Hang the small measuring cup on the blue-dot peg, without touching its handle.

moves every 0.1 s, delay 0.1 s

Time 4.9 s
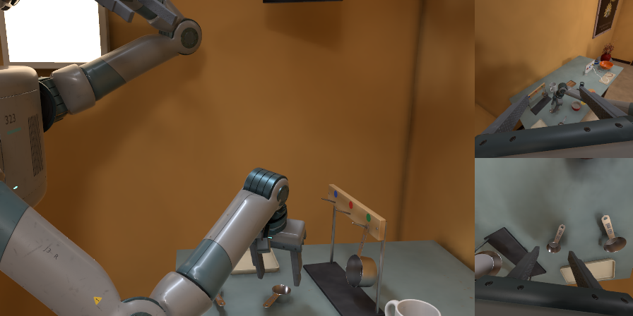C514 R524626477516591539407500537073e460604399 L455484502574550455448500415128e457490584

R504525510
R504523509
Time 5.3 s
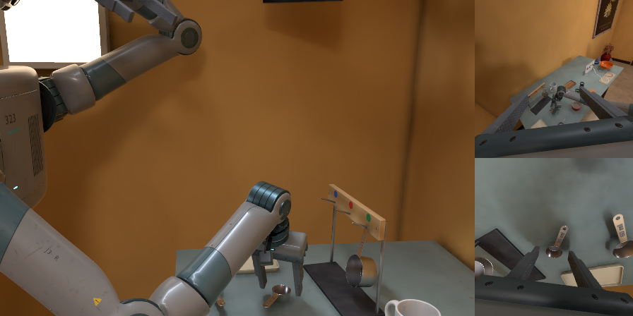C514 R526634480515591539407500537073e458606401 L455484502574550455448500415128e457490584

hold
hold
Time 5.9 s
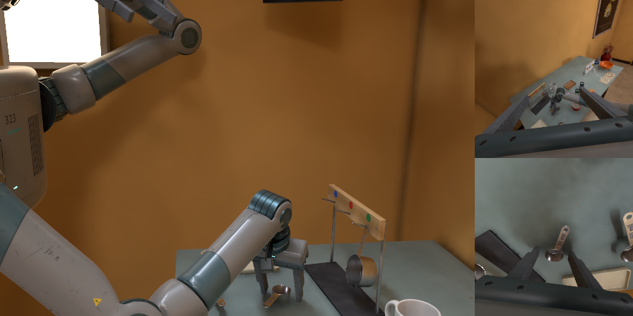C514 R526638482516591539408500538073e457607403 L455484502574550455448500415128e457490584

R499499499500500500473
hold
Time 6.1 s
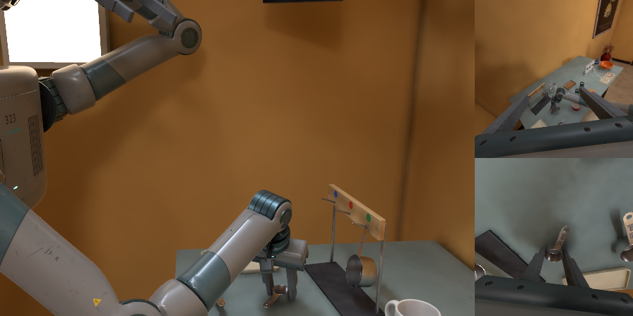C514 R526638482516591539408500538042e457608403 L455484502574550455448500415128e457490584

R499498499
R499490499499498499500
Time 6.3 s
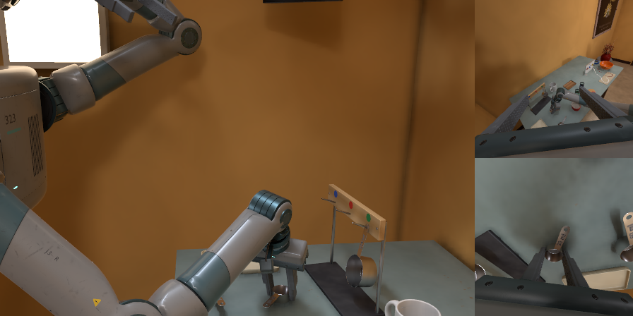C514 R526638482516591539408500538042e457607403 L455484502574550455448500415128e457490584

R499481499498496498500
R499475498495491495500
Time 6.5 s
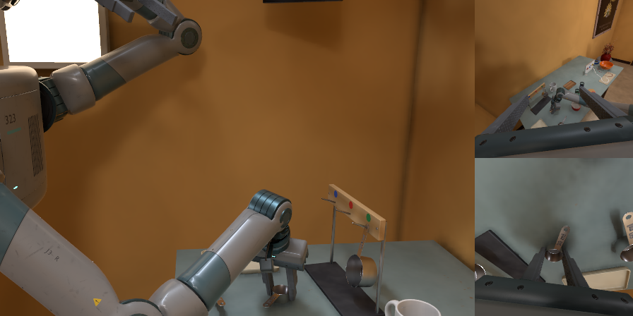C514 R526638482515591539407500538042e457607403 L455484502574550455448500415128e457490584

R499474498491487493500
R500475497488483492500
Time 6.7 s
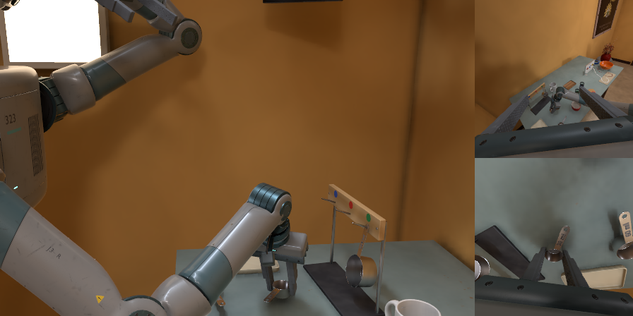C514 R526635482516591538407501536042e459605402 L455484502574550455448500415128e457490584

R500476498487481491500
R500478498487480491500
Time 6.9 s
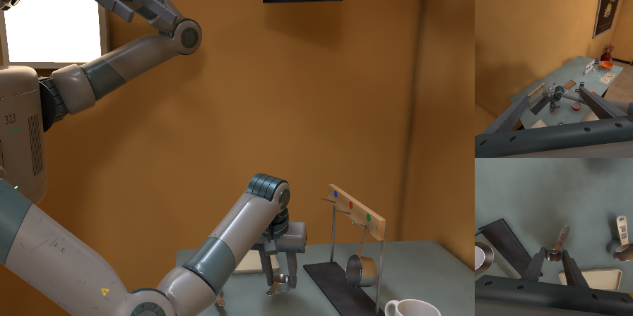C514 R526630482517593533404509526042e462602402 L455484502574550455448500415128e457490584

R500479498487480491500
R501480499487480491500
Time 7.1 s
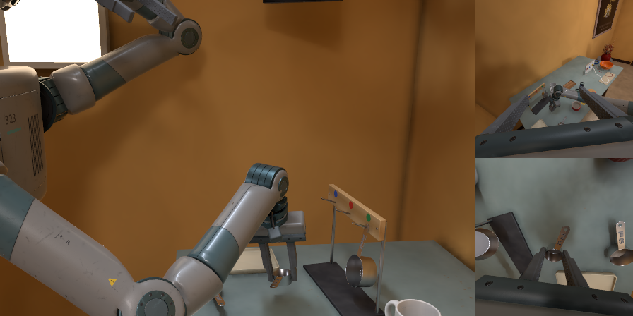C514 R527627481518594528402515514042e465598403 L455484503574550455448500415128e457490584

R501480500487480490500e518474500
R501481501487480490500e520469496
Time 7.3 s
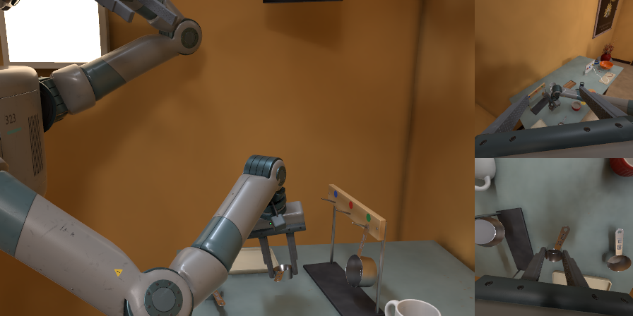C514 R527624481520595523402520502042e468594403 L455484502574550455448500415128e457490584

R501482501487480490500e519468496
R501483502487480491500e520463495
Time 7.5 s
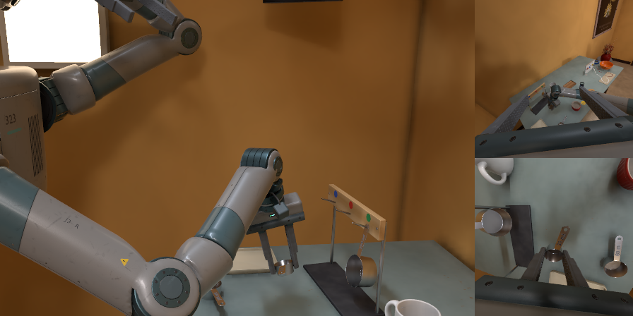C514 R527621482523595519404526489042e471590403 L455484503574550455448500415128e457490584

R501483503487480491500e518464497
R501484504487480491500e516468501
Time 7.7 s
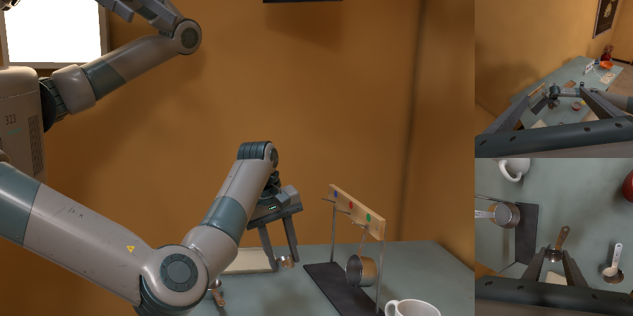C514 R527618482526595514407529477042e474585402 L455484502574550455448500415128e457490584

R501485505487480491500e513473504
R501485507487480490500e514468503
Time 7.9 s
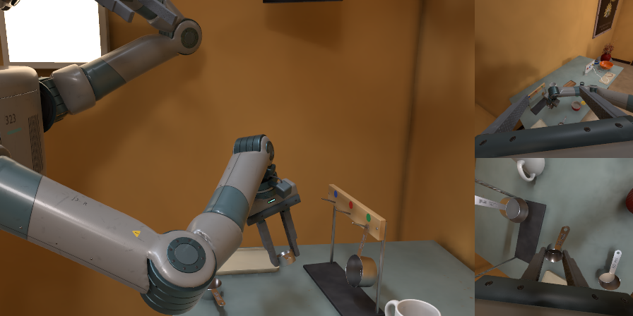C514 R528616483529595511411531467042e477579402 L455484502574550455448500415128e457490584

R502486508487480490500e513467504
R502486508487480490500e511470505
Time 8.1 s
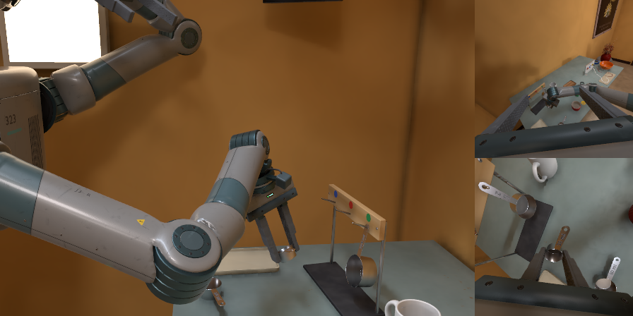C514 R528614484534594507419533452042e479574402 L455484503574550455448500415128e457490584

R502488509487480491500e508477509
R502489510487480491500e507480511
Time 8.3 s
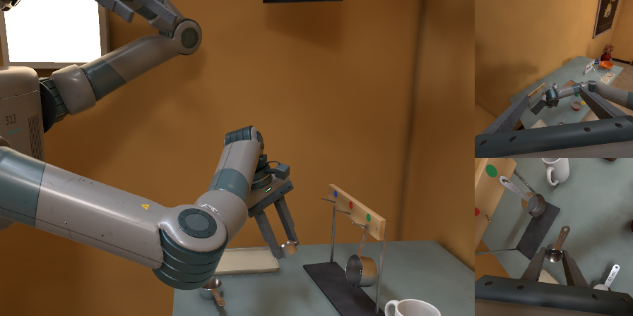C514 R529611485539592504426533441042e481569403 L455484503574550455448500415128e457490584

R502490512487480491500
R502491513487480490500
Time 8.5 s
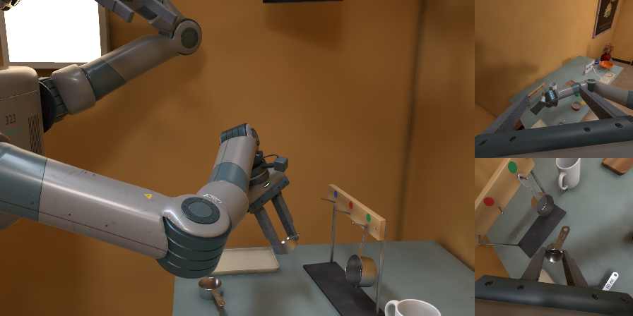C514 R529610487543590502435532431042e482566405 L455484502574550455448500415128e457490584

R502492513487480490500
R502492514487480490500
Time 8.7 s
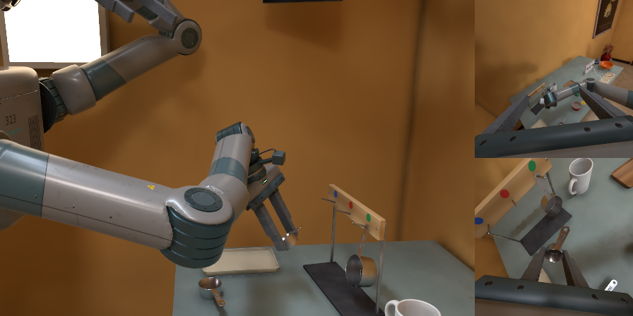C514 R530609489546589501443530424042e483563407 L455484503574550455448500415128e457490584

R502493515487480490500
R503493515487480490500
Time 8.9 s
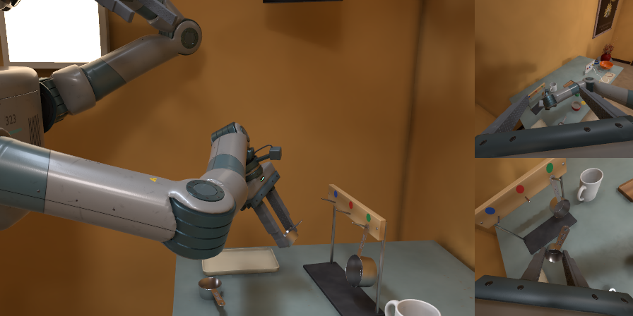C514 R530608491551586499453527416042e484560408 L455484503574550455448500415128e457490584

R504494515488480490500
R505494516488480490500
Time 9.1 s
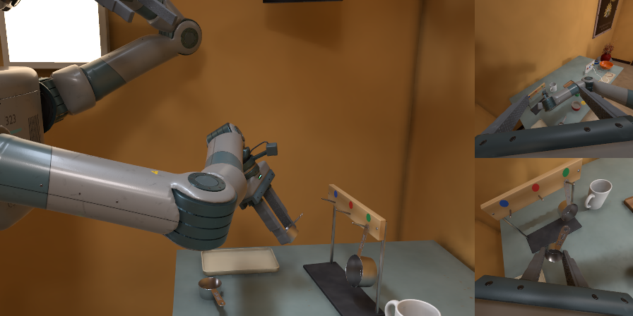C514 R531607494557582499467521408042e484558410 L455484503574550455448500415128e457490584

R505494517488480490500
R507495517487480490500
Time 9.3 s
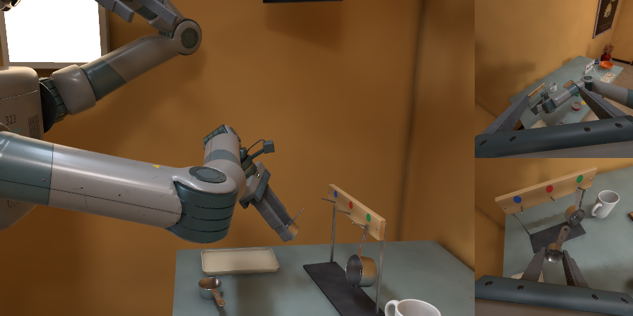C514 R532606496560580500476518405042e485556412 L455484503574550455448500415128e457490584

R509496517487480490500
R511497516487480490500
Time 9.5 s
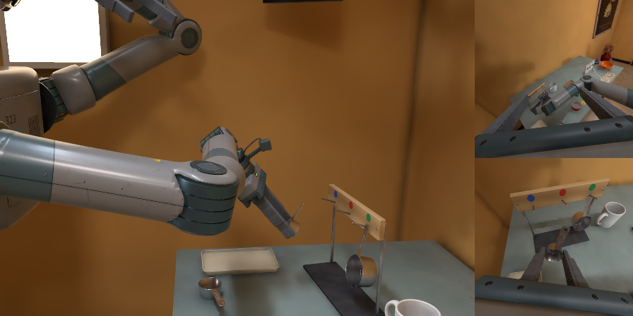C514 R533605500565576501490510401042e485554414 L455484503574550455448500415128e457490584

R513499516487480490500
R517501514487480490500
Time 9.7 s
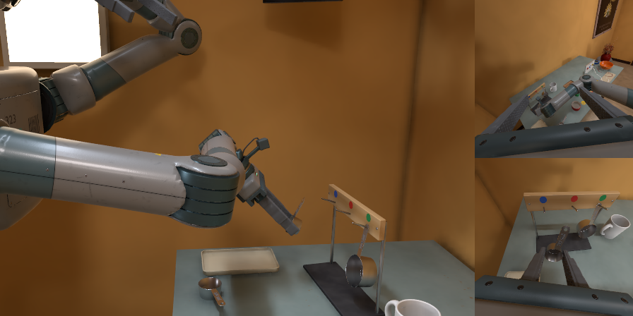C514 R535605502568573503499505400042e486552415 L455484503574550455448500415128e457490584

R520502512488481491500
R520504509491485493500
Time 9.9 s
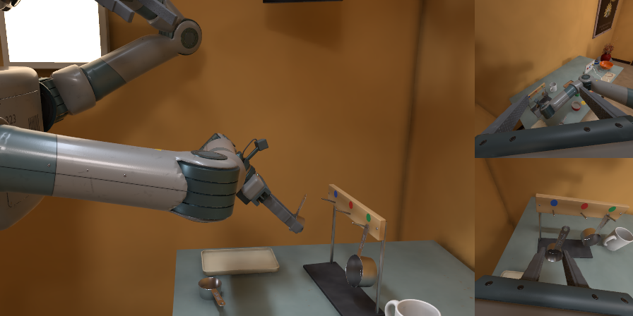C514 R538605505572569506513495401042e486550416 L455484503574550455448500415128e457490584

R519504506494490495500
R512503503
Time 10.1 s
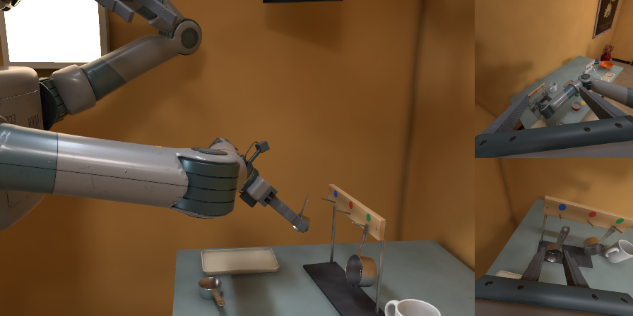C514 R541606507574566508522488403042e486549417 L455484503574550455448500415128e457490584

R506501501
hold
